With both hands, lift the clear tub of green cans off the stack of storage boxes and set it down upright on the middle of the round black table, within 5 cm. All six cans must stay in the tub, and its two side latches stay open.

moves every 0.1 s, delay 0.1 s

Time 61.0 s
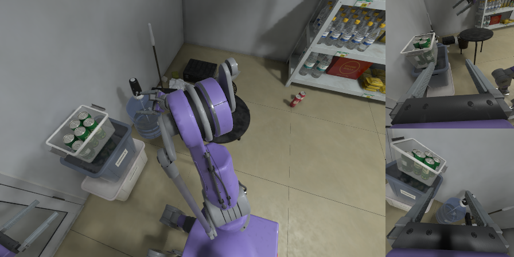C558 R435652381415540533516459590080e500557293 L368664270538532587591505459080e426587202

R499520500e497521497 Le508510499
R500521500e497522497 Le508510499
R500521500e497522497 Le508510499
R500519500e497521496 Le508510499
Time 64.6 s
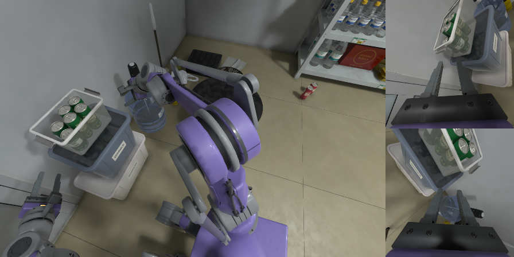C558 R421641375432572518461445574036e506555279 L378641293454534582566575506034e471557197

R483493498506491491500 L502504517497490515500
R483493498506491491500 L502505518497489515500
R484493498506491492500 L501504518498489515500
R484493498506491492500 L502504517498488514500
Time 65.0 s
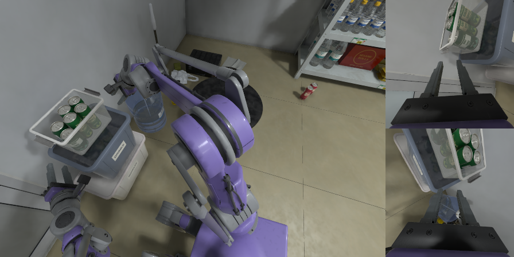C558 R414638374440579515444446562036e504555281 L379643301435524572545588512034e468559202

R484493499506491492500 L502504516497488513500
R483493499507491492500 L502504517497487513500
R483493498507490492500 L502505517497486512500
R484493499506490492500 L503504516497485511500
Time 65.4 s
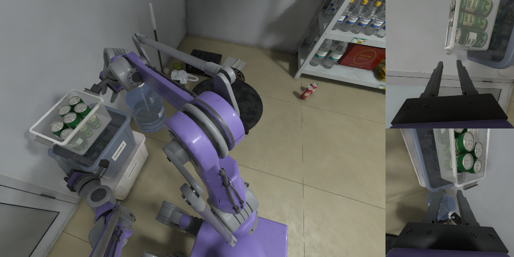C558 R406635373449584516429448548036e501556283 L380645309418511557524596515034e463565214

R485494499506491492500 L503504515497486510500
R487495499506493494500 L503503512497488508500
R491495499504495496500 L502503508498490506500
R495497499502497498500 L502501504
